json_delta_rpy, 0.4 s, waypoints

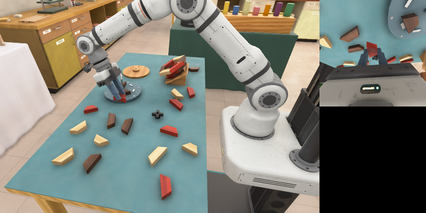R 601 15 89, -42 5 -90, -12 -99 0, 27. Base. Camera 313 629 513, 16 -79 -59, -98 -19 0

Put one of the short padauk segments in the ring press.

{"arm": {"position": {"x": 53.0, "y": -83.9, "z": -11.0}, "rotation": {"roll": -0.1, "pitch": 0.1, "yaw": -16.6}, "grip": 0.01}}
